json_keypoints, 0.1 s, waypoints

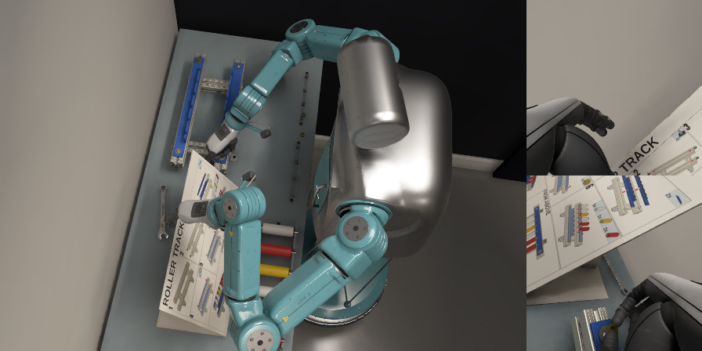R 427 -78 868, 0 0 -100, 76 65 0, 2, tips 18 34 106, 19 58 107, 7 45 63. L 419 236 1142, 0 0 -100, -100 0 0, 96, tips 15 12 123, 21 -106 124, 4 -106 125. Base. Camera 262 657 2365, 2 -42 -91, -99 -14 4
{"right": {"points": [427.0, -77.5, 987.6, 418.5, -85.0, 867.7, 435.4, -70.6, 867.6], "thumb": [18.1, 34.4, 105.7], "index": [18.7, 58.4, 107.0], "middle": [6.7, 44.9, 62.8]}, "left": {"points": [419.2, 236.0, 1262.3, 361.2, 236.0, 1142.3, 477.2, 236.0, 1142.3], "thumb": [15.2, 12.0, 123.1], "index": [21.2, -105.7, 124.2], "middle": [4.1, -106.2, 125.3]}, "base": [0.0, 0.0, 0.000]}

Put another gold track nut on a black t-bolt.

{"right": {"points": [427.7, -77.8, 986.6, 419.9, -84.2, 866.6, 435.2, -71.3, 866.6], "thumb": [18.6, 39.3, 103.4], "index": [19.5, 54.6, 105.2], "middle": [6.7, 44.9, 62.7]}, "left": {"points": [419.0, 235.5, 1262.4, 361.0, 235.5, 1142.4, 477.0, 235.5, 1142.3]}, "base": [-0.1, -0.1, 0.000]}
